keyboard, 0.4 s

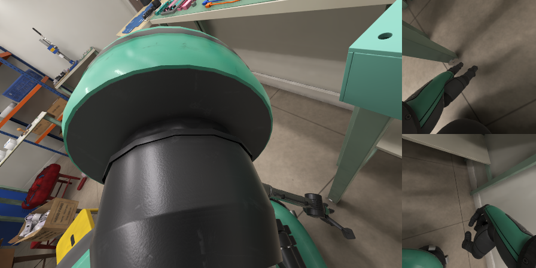R 179 529 -246, -32 94 -6, 94 31 -16, 5, tips 18 32 106, 18 61 108, 7 44 74, -10 40 66, -21 39 60. L 32 899 73, -46 81 -36, -65 -58 -48, 49, tips 69 -88 86, 35 -146 93, 6 -157 98, -23 -148 94, -49 -123 83. Base. Head 80 49. Camera 981, -41 71 58, 86 50 0

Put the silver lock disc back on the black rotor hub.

L> d10 f15 w7 i2 l3 x1
